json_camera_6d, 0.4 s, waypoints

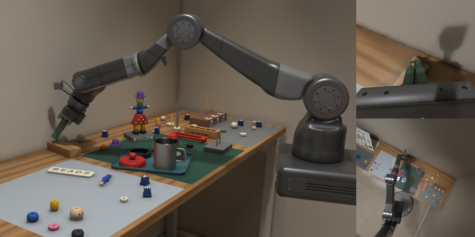R -414 54 1456, -59 78 20, 3 -23 97, 3. Base. Camera 458, 4 -97 -23
{"arm": {"position": [-0.414, 0.054, 1.456], "rotation": [-0.804, -0.584, -0.112, 0.031, -0.229, 0.973], "gripper": 0.003}, "base": [0.000, 0.000, 0.000]}

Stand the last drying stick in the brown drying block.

{"arm": {"position": [-0.390, -0.093, 1.434], "rotation": [-0.804, -0.583, -0.119, 0.023, -0.229, 0.973], "gripper": 0.000}, "base": [0.000, 0.000, 0.000]}
